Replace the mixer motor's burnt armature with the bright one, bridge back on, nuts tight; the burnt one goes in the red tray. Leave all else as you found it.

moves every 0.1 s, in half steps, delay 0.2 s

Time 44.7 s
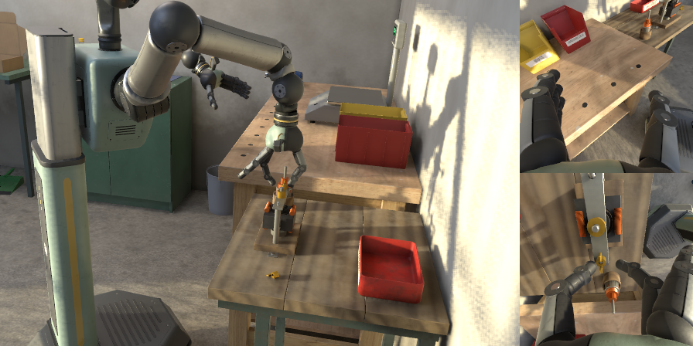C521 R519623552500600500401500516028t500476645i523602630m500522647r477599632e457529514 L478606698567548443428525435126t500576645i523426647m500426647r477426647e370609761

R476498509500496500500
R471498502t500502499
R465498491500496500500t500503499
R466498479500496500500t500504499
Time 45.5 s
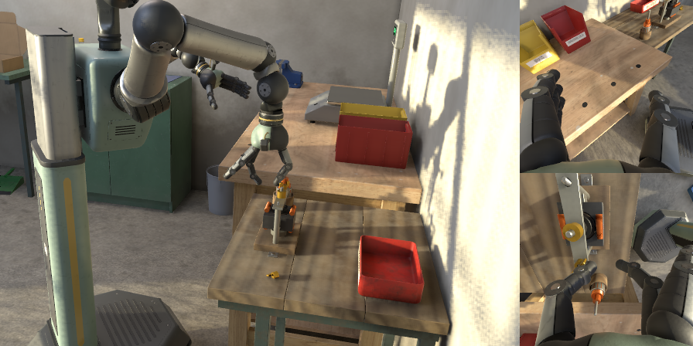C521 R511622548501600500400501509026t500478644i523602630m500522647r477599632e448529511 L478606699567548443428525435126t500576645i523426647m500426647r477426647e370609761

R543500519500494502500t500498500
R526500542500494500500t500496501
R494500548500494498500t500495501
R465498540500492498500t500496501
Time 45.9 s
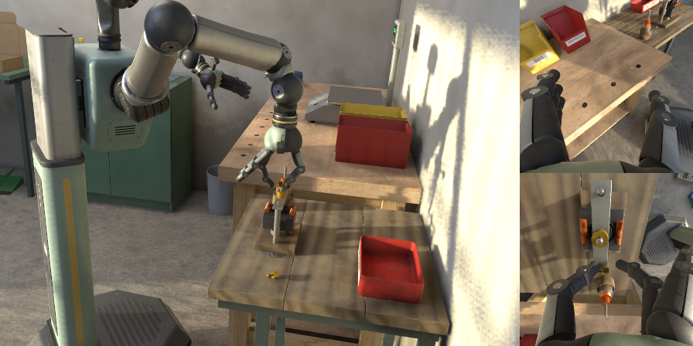C521 R519623549500600500400500504025t500480644i523602630m500522647r477599632e456529514 L478606698567548443428525435126t500576645i523426647m500426647r477426647e370609761

R449496512500492500500t500498501
R449496481500494500500
R470498459502494500500t500502500
R498498449502494500500t500503499
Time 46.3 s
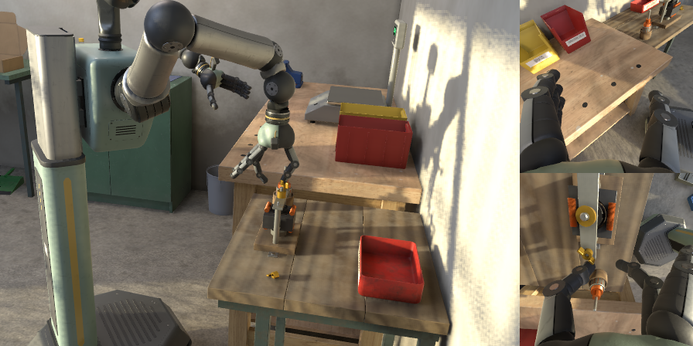C521 R511622552500600500400500499031t500473646i523602630m500522647r477599632e451529512 L478606699567548443428525435126t500576645i523426647m500426647r477426647e369609761

R526500460500494500500t500503499
R546500483498494500500t500502500
R546500513498494502500
R531500537500494500500t500498501
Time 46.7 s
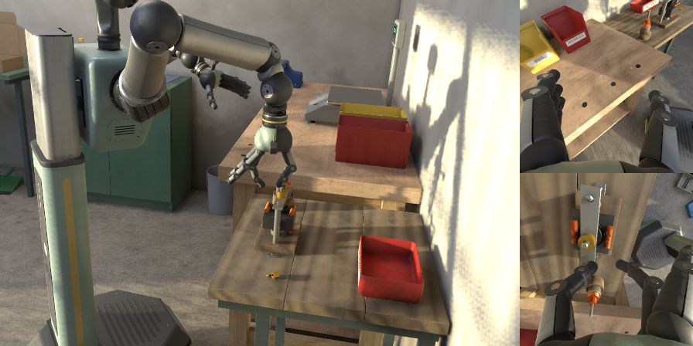C521 R515622545500600500400500494025t500479644i523602630m500522647r477599632e451529512 L478606698567548443428525435126t500576645i523426647m500426647r477426647e370609761

R499498547500494500500t500496501
R469498543500494500500t500496501
R450496516500494500500e473494492
R447496487500492498500
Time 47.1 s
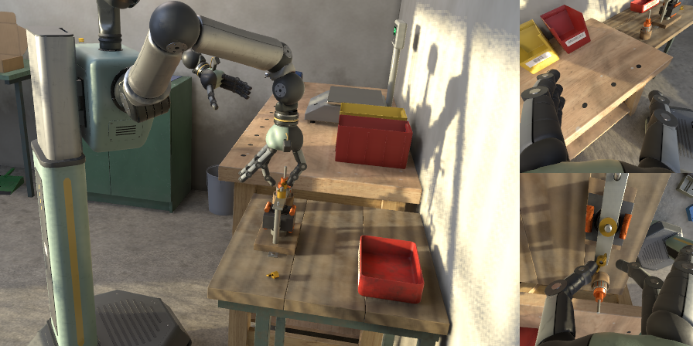C521 R517623553500600500401500490029t500475645i523602630m500522647r477599632e456529514 L478606698567548443428525435126t500576645i523426647m500426647r477426647e370609761

R467498463502492500500
R494498450502494500500t500503499
R525498456500496500500t500504499
R546498477498494500500t500503499
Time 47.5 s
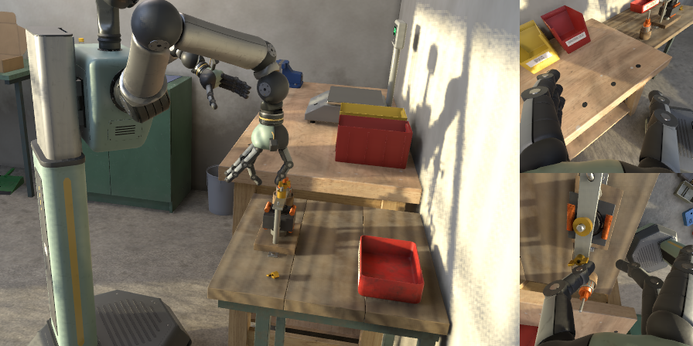C521 R510622547500600501401500484030t500475645i523602630m500522647r477599632e447528511 L478606699567548443428525435126t500576645i523426647m500426647r477426647e369609761

R547500508498494502500
R534500535500494500500
R505500546500494500500t500497501
R475498544500494500500t500496501
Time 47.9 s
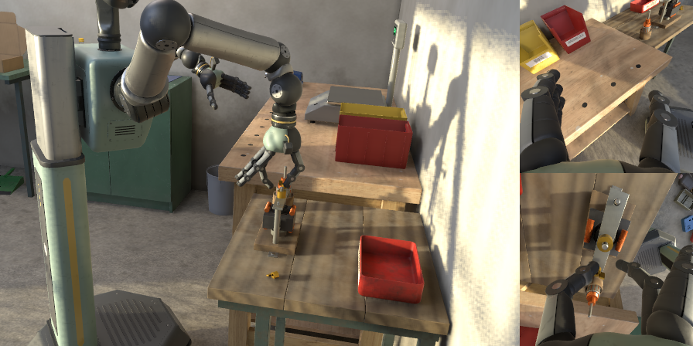C521 R519622547500600500402500480024t500480644i523602630m500522647r477599632e455528514 L478606698567548443428525435126t500576645i523426647m500426647r477426647e370609761

R452498523500492500500t500497501
R446496495502492498500
R462496466502494498500
R488498451500494500500t500503499
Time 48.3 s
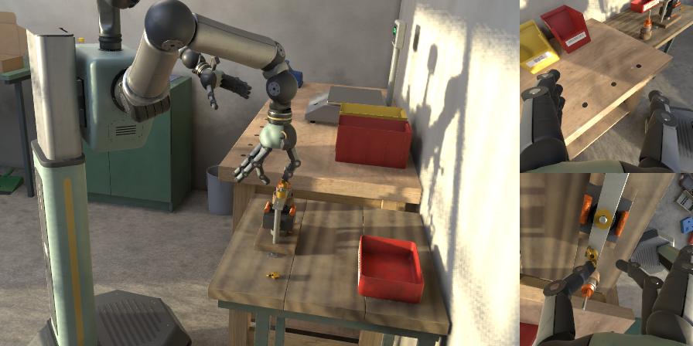C521 R512622552500600500403500474031t500473646i523602630m500522647r477599632e451528512 L478606699567548443428525435126t500576645i523426647m500426647r477426647e370609761

R519498455500494502500
R542498474500494502500t500503499
R546500503498494500500t500501500
R537500530498494500500
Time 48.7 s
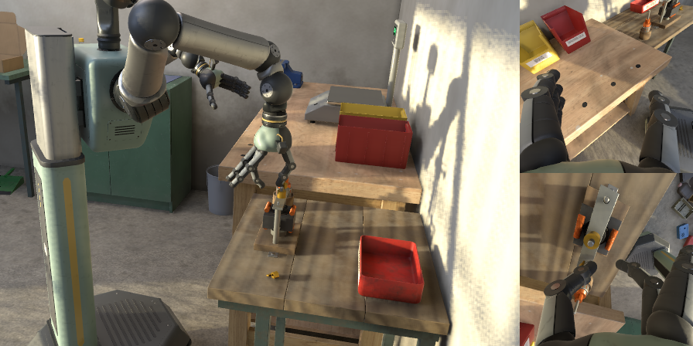C521 R514622543500600500405500470026t500478644i523602630m500522647r477599632e449528512 L478606698567548443428525435126t500576645i523426647m500426647r477426647e370609761

R512500539500494500500t500497501
R490498539t500496502
R476498530500496498500t500496501
R474498517500496498500t500498501
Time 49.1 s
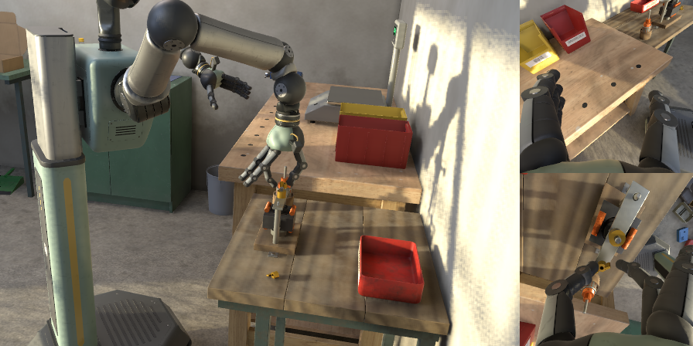C521 R519622549500600500406500466027t500477645i523602630m500522647r477599632e455528514 L478606698567548443428525435126t500576645i523426647m500426647r477426647e370609761

R492498509
R510498502t500501500
R520504492
R522506482
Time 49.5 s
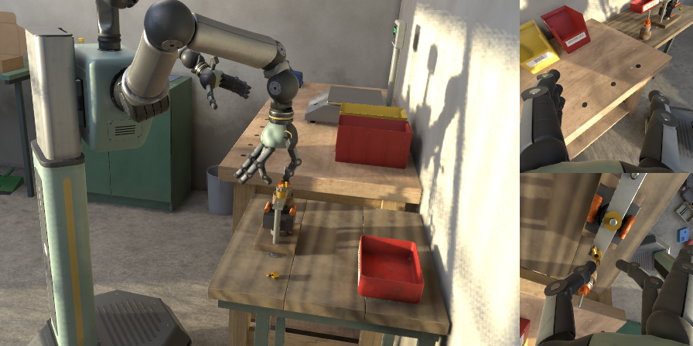C521 R517622552501600500406501465029t500475646i523602630m500522647r477599632e455528514 L478606698567548443428525435126t500576645i523426647m500426647r477426647e370609761

R513504486
R501500494500500500500
hold
hold
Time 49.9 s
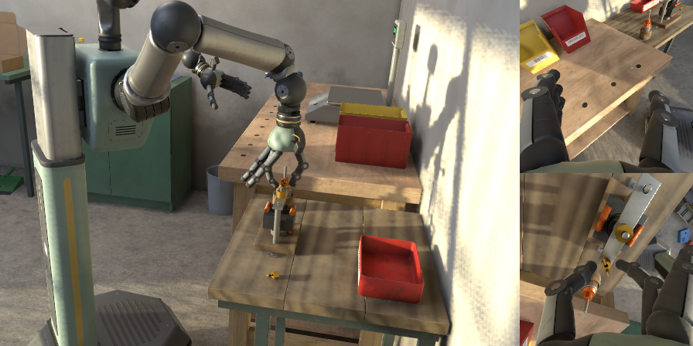C521 R521623549500600500406500465028t500476645i523602630m500522647r477599632e457529515 L478606698567548443428525435126t500576645i523426647m500426647r477426647e370609761

R497496505497492504500t500503499m500498500r500503497
R494496509496482509500t500506499m500495500
R494496511496482511500
R494496511496484509500t500505500m500495500
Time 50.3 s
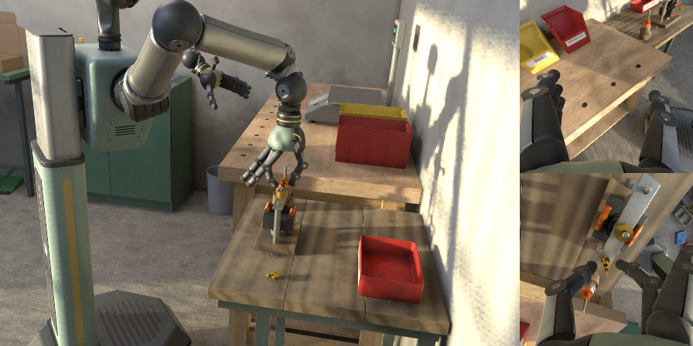C521 R520623550497600498409496459024t500478645i523602630m500520647r477599633e459527517 L478606698567548443428525435126t500576645i523426647m500426647r477426647e370609761

R495496505497490505500t500505500m500495500r500504496
Rt500504500m500495500
Rt500505500m500495500
Rt500504500m500495500
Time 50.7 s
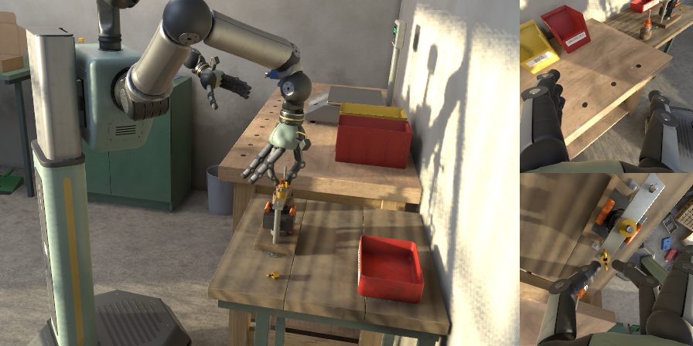C521 R519622552492600496413491452013t500484645i523602630m500514647r477598633e462525520 L478606698567548443428525435126t500576645i523426647m500426647r477426647e370609761

Rt500504500m500495500
Rt500505500m500495500
Rt500499500m500495500
Rt500502499m500496498
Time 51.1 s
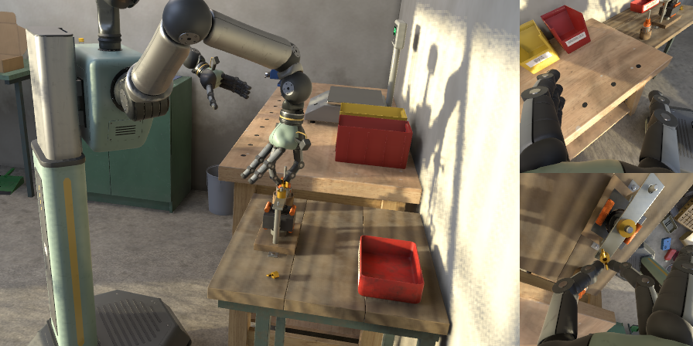C521 R519622552492600496413491452004t500488645i523602630m500509647r477598633e462525520 L478606698567548443428525435126t500576645i523426647m500426647r477426647e370609761

Rt500504498i500498502m500493496r500502499
Ri500496504m500496497r500499501
Rt500505498i500495504m500496498r500498502
Ri500496503m500496499r500497502
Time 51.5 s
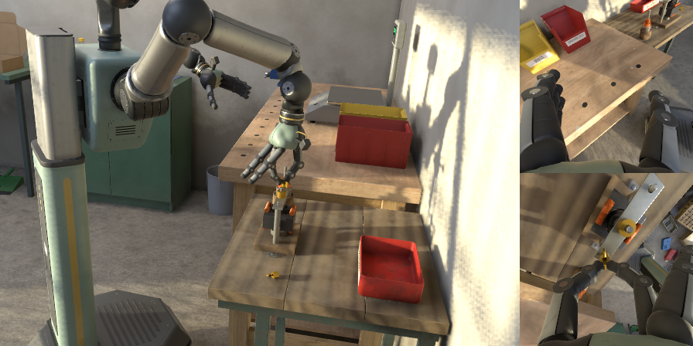C521 R519622552492600496413491452001t500488645i523600632m500507646r477599633e462525520 L478606698567548443428525435126t500576645i523426647m500426647r477426647e370609761

Ri500496503r500497502
Rt500504499i500496503r500498502
Ri500496503r500496503
hold
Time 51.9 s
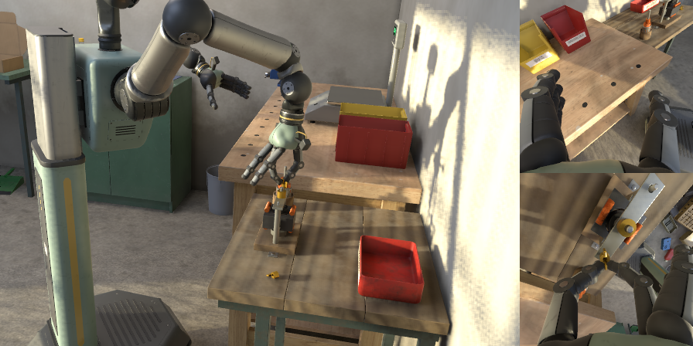C521 R519622552492600496413491452001t500489644i523594636m500507646r477595636e462525520 L478606698567548443428525435126t500576645i523426647m500426647r477426647e370609761

R498492500i500498501r500498501
R500478500
R521476508500504500500i500498501m500495498r500499501
R552488523500506498500i500497502m500494498r500497502
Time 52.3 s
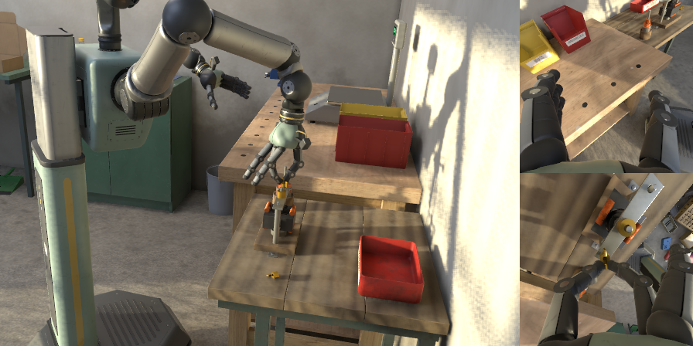C521 R520619552492600496412491453001t500489645i523591638m500507647r477592638e462524521 L478606698567548443428525435126t500576645i523426647m500426647r477426647e370609761

R579508534500506500500
R592524537500506500500r500500499
R596536540500506500500r500499500
R592544539500506498500t500505498i500498501m500493497r500497501
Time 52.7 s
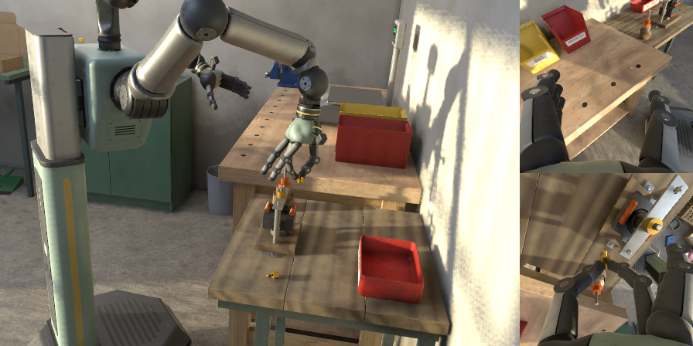C521 R535621558492600496410491456001t500489645i523588640m500507647r477589640e475525531 L478606698567548443428525435126t500576645i523426647m500426647r477426647e370609761

R587552536500506498500i500497501m500492496r500495503
R581562533500506498500t500507497i500496502m500491495r500494503
R572570529501506496500i500494503m500490495r500495503
R556576524501506496500t500508496i500494503m500489495r500494503
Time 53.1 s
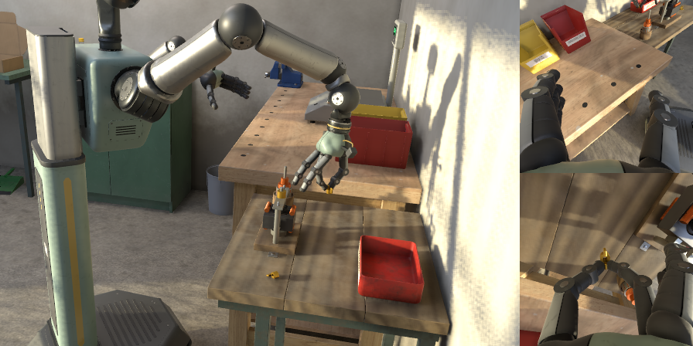C521 R555633565491600496409490461000t500489645i523585641m500507646r477585641e492532547 L478606698567548443428525435126t500576645i523426647m500426647r477426647e370609761

R536568513500506498500i500495503
R515556505t500508497i500497502r500496502
R504542503502502498500i500498501
R500524500t500506498m500490496
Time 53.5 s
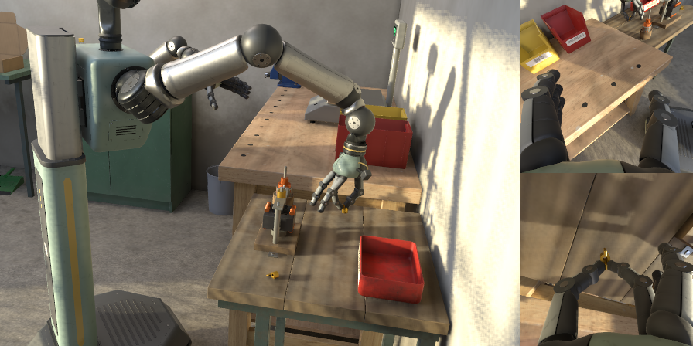C521 R564649569491600496407490464000t500490644i523580645m500507646r477579644e502542554 L478606698567548443428525435126t500576645i523426647m500426647r477426647e369609761

R498512500t500504499m500494498r500501500
Rt500503499i500504498m500496498r500504498
Ri500507497m500495498r500506497
Ri500507496r500507497
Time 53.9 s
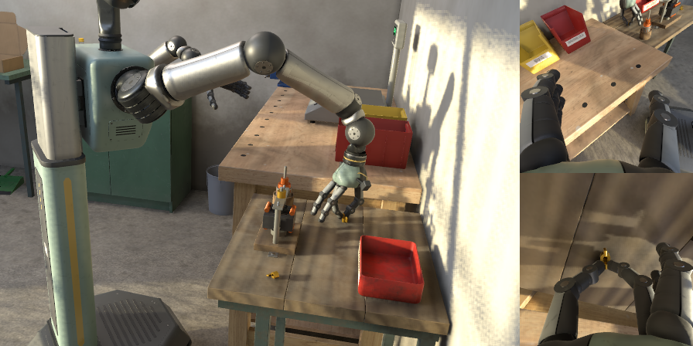C521 R564653569492600497407491465000t500489645i523579645m500507646r477580644e502545553 L478606698567548443428525435126t500576645i523426647m500426647r477426647e369609761

Ri500506497r500506497
hold
hold
R498498498
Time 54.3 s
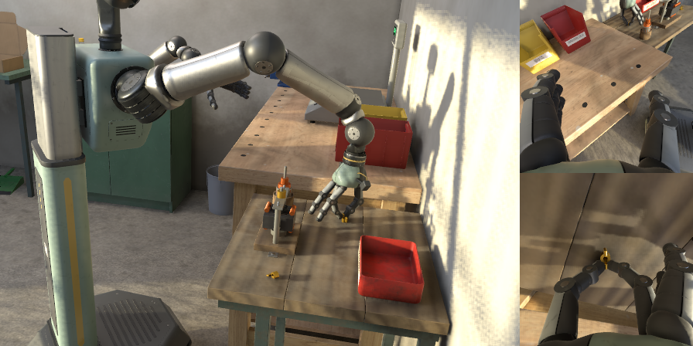C521 R564652569492600497407491465000t500489645i523587641m500507646r477587641e502545553 L478606698567548443428525435126t500576645i523426647m500426647r477426647e369609761

Ri500501499r500501499
hold
hold
R496498499498500500500t500502499m500497499
Rt500499500i500499501m500499500
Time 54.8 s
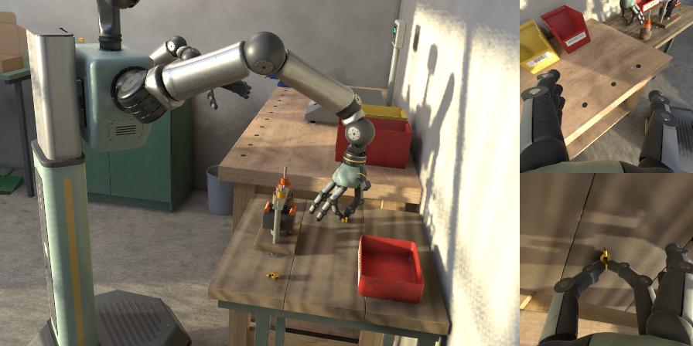C521 R564652568492600497407491465000t500489645i523588640m500507646r477588640e502545553 L478606698567548443428525435126t500576645i523426647m500426647r477426647e369609761

Ri500499501m500501500r500499501
Rt500499500
Rt500499500m500501500
Rt500499500m500502500
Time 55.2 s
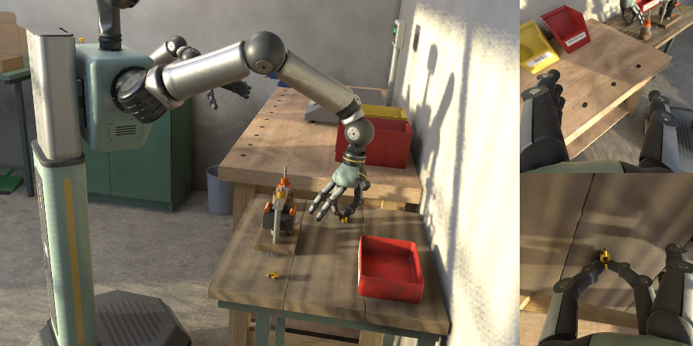C521 R564653568492600496407491465003t500488645i523588640m500509647r477588640e502544553 L478606698567548443428525435126t500576645i523426647m500426647r477426647e369609761

R498494500t500495500i500501499m500505500r500501499
R498488500t500492500i500508495m500509500r500508495
R498474500t500489500i500511492m500511500r500512492
R498460502t500492500i500511492m500509500r500511492
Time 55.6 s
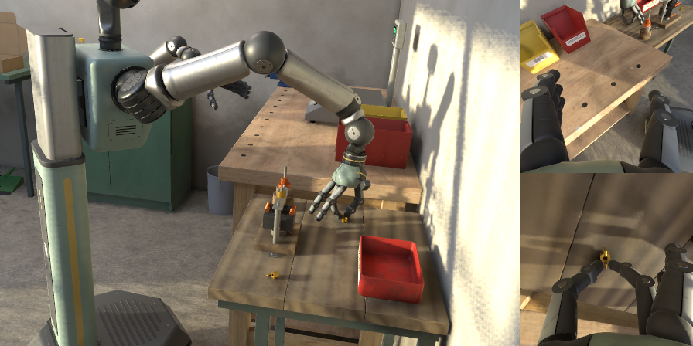C521 R564652568492600496407491465011t500484645i523590639m500513647r477589639e502544553 L478606698567548443428525435126t500576645i523426647m500426647r477426647e369609761

R498448500i500505496r500507494
R496444499t500498500i500507494r500504496
R498454500i500504496
R498466500
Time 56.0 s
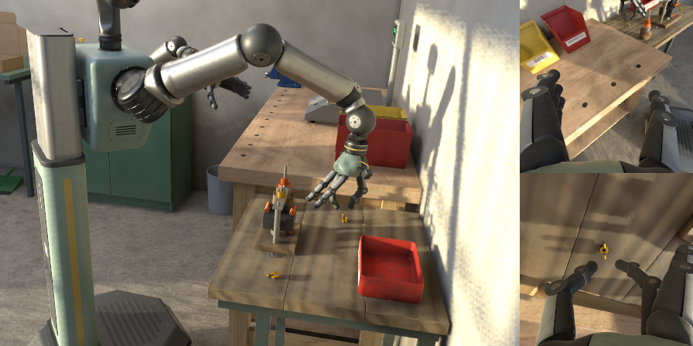C521 R564642568492600497407491465027t500477645i523600632m500522647r477598633e500539554 L478606698567548443428525435126t500576645i523426647m500426647r477426647e369609761

R498482500
Ri500501499
hold
hold
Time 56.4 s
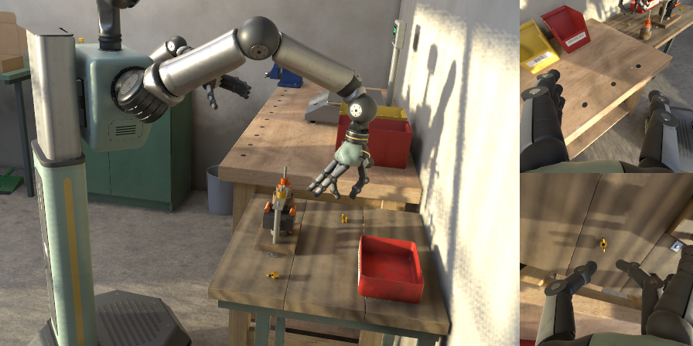C521 R564637568492600496407491465028t500477645i523602629m500522647r477598633e498536554 L478606698567548443428525435126t500576645i523426647m500426647r477426647e369609761

R495486497500498498500t500499500m500501500
R491468494497494493500t500495500m500505500
R475448485494490491500t500492500m500508500e472474468
R455436472492486488500e456466446
R437436457490484488500t500495500m500505500e437460436
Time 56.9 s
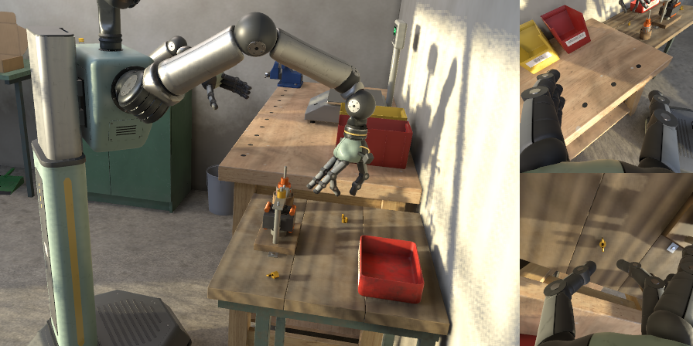C521 R562631567496600494408494461035t500473645i523602629m500526647r477598634e494533550 L478606698567548443428525435126t500576645i523426647m500426647r477426647e369609761

R425440448488482487500
R416448442488482489500
R414456440488484489500
R413464437488484489500e408476438
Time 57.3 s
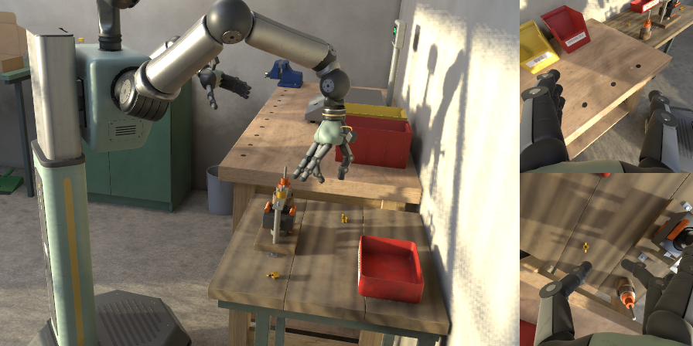C521 R547619557507599487414499449044t500468645i523602629m500530647r477598634e477524534 L478606698567548443428525435126t500576645i523426647m500426647r477426647e369609761

R412470439488484489500e404478448
R412478439486484489500e405486454
R416486442486484491500e409496457
R432498453486486491500e431512459
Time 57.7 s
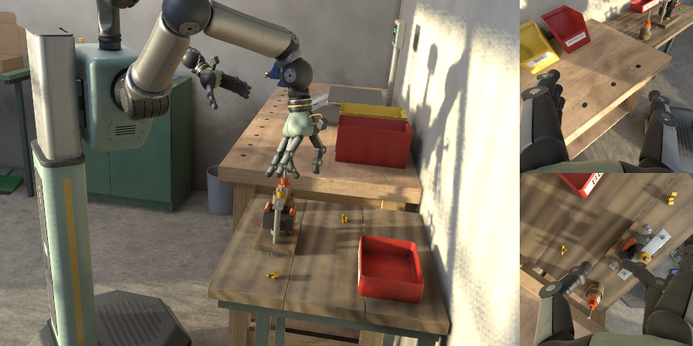C521 R529613544518596479421502439045t500468645i523602629m500531647r477598634e455521521 L478606698567548443428525435126t500576645i523426647m500426647r477426647e370609761

R451510468487488491500e455516468
R475518483493492496500
R493516496
R500510502
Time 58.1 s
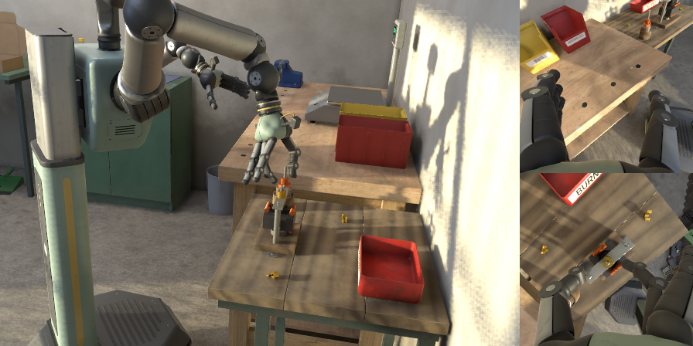C521 R518614536526593473427501432045t500468645i523602629m500531647r477598634e444523514 L478606698567548443428525435126t500576645i523426647m500426647r477426647e370609761

hold
hold
hold
hold
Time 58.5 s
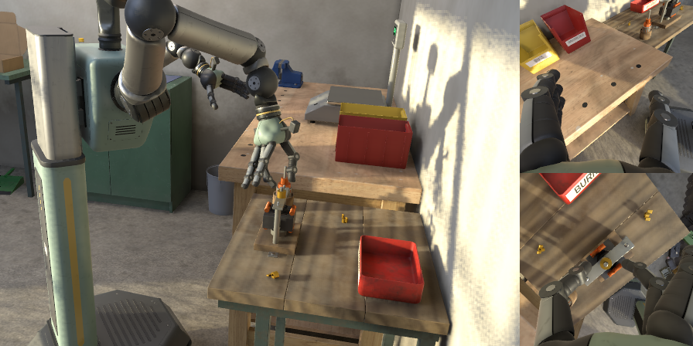C521 R518616536525593473427500432045t500468645i523602629m500531647r477598634e445524514 L478606698567548443428525435126t500576645i523426647m500426647r477426647e370609761

R498498500
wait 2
R498506502498500500500t500504500m500496500r500505496
R498516502t500506500m500495500
R498524502m500494500
R498526502t500506500m500494500
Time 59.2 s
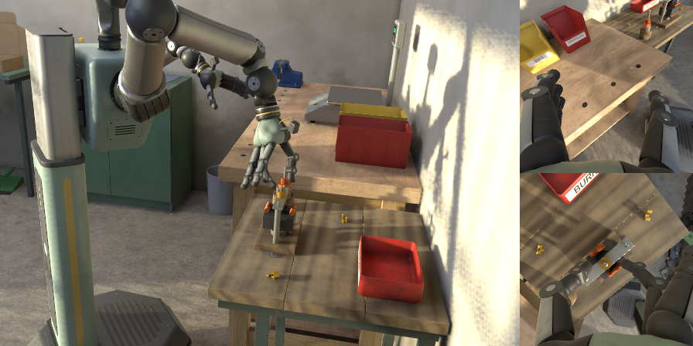C521 R518618537525593472427499432040t500471645i523602629m500528647r477600632e446524514 L478606698567548443428525435126t500576645i523426647m500426647r477426647e370609761

R498522500t500506500m500494500
R498516500t500506500m500494500
Rt500506500m500494500
Rt500506500m500494500
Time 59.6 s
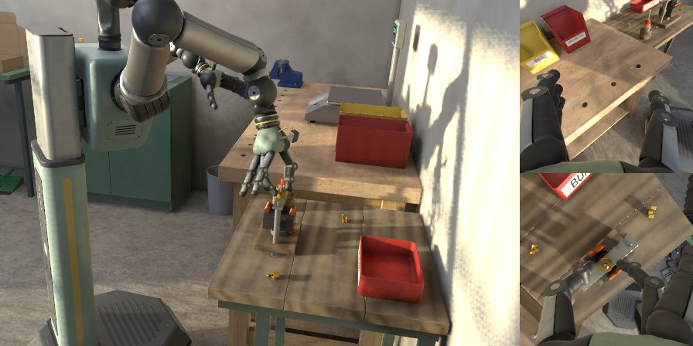C521 R518623537525593472427499432026t500477645i523602629m500521647r477601630e449526513 L478606698567548443428525435126t500576645i523426647m500426647r477426647e370609761

Rt500506500m500494500
R498498500t500501500m500494500
Rt500506497i500499501m500490496
Rt500513494i500495504m500481491r500497502
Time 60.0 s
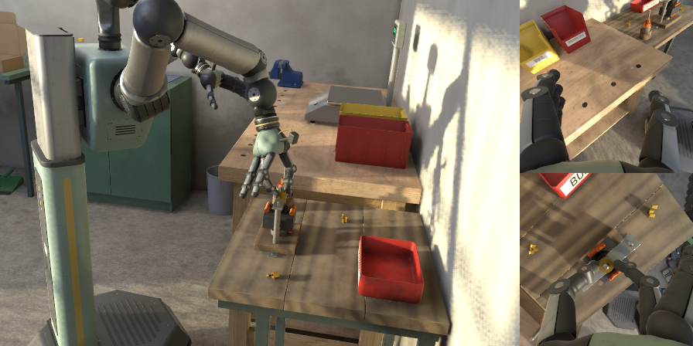C521 R518623537525593472427500432018t500481646i523602629m500517648r477602630e449526513 L478606698567548443428525435126t500576645i523426647m500426647r477426647e370609761

Rt500518492i500494505m500475487r500494505
Ri500494505r500492506
Rt500518493i500494505r500494504
R498498500500500498500i500493505r500496503
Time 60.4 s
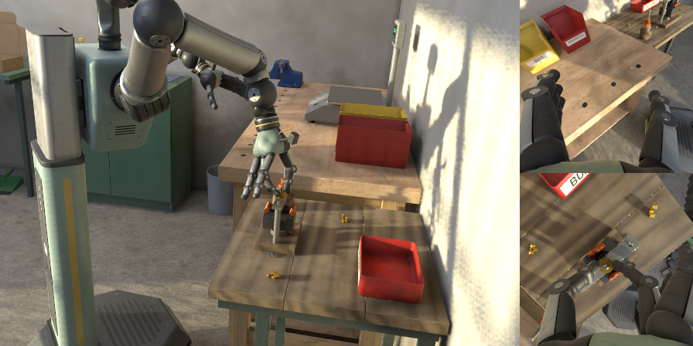C521 R518623537525593472427499432015t500482645i523597634m500515646r477594637e449526513 L478606698567548443428525435126t500576645i523426647m500426647r477426647e370609761

Rt500517493i500493505m500475488
Ri500493504r500501499
R498496500i500493504
R498484500i500493504
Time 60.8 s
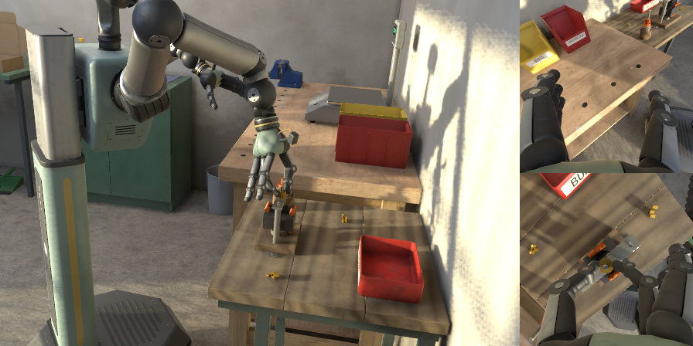C521 R518623537526593472427500431015t500483644i523589639m500515646r477589640e449526513 L478606698567548443428525435126t500576645i523426647m500426647r477426647e370609761

R498472500i500493504r500497502
R496462501i500493503r500496503
R500458498
R517464485i500497501r500499500
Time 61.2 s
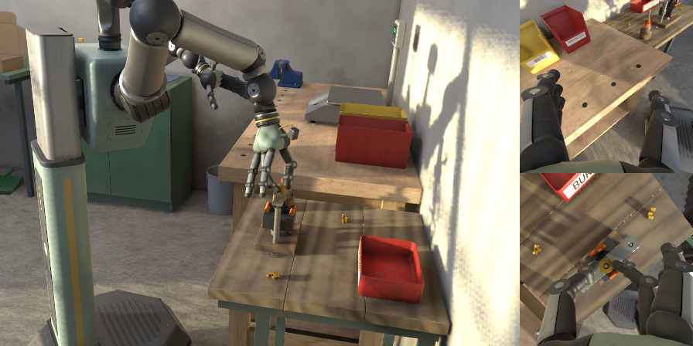C521 R518618537526592472427500431015t500483644i523581644m500515646r477587641e446524514 L478606698567548443428525435126t500576645i523426647m500426647r477426647e370609761

R539476471r500503498
R561496453
R577516444
R579538441
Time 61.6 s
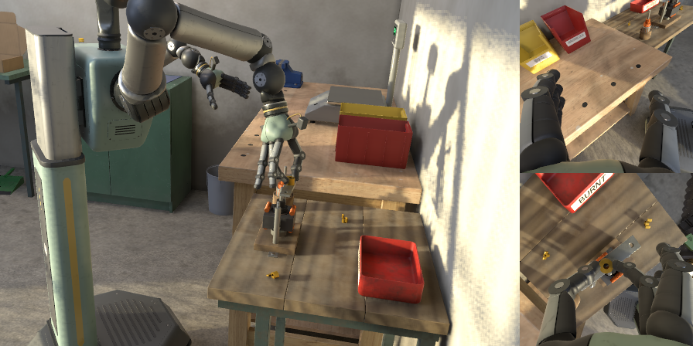C521 R526613531526593473427500432015t500483644i523578645m500515646r477585642e447524514 L478606698567548443428525435126t500576645i523426647m500426647r477426647e370609761

R570558447
R558576455
R544586466
R527592477
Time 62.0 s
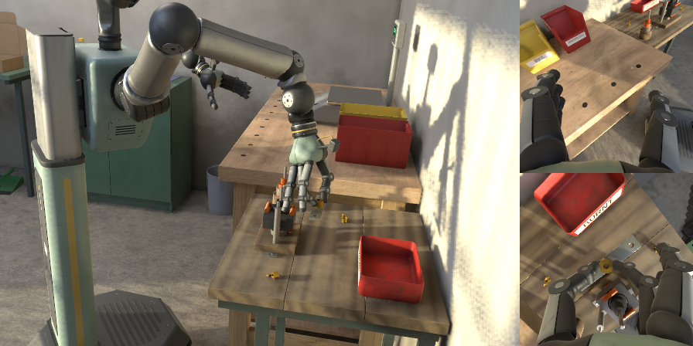C521 R542626519525593473427500432015t500483644i523578645m500515646r477587642e459532513 L478606698567548443428525435126t500576645i523426647m500426647r477426647e369609761

R515590487
R507574495
R500556500
R496536501
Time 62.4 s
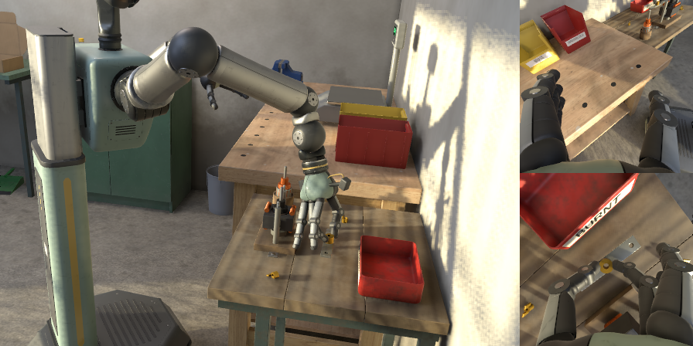C521 R547645515526593473427500432015t500483644i523578645m500515646r477587642e468542511 L478606698567548443428525435126t500576645i523426647m500426647r477426647e369609761

R498518502
R498506502
R498500500
hold
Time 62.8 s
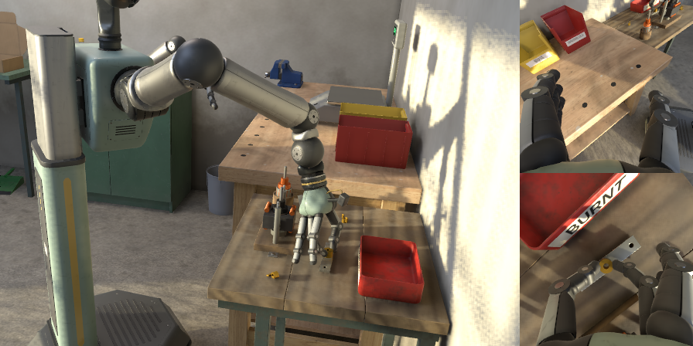C521 R547651515526593473427500432015t500483644i523578645m500515646r477587642e469546510 L478606698567548443428525435126t500576645i523426647m500426647r477426647e369609761

hold
R496496501498500500500t500513495m500481491r500501499
Rt500504499m500493498r500501500
R498492500t500499500m500500501
R498486500m500501500r500501499
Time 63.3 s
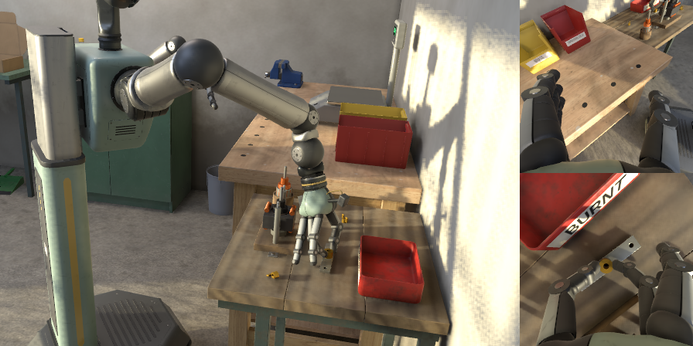C521 R547651515526592472427500432015t500482645i523578645m500515647r477586642e470546510 L478606698567548443428525435126t500576645i523426647m500426647r477426647e369609761

R498474500
R498460502t500499500m500500499r500499501
R495450503502500500500t500496500i500510495m500505500r500506496
R496444501t500492500i500514492m500508500r500511492
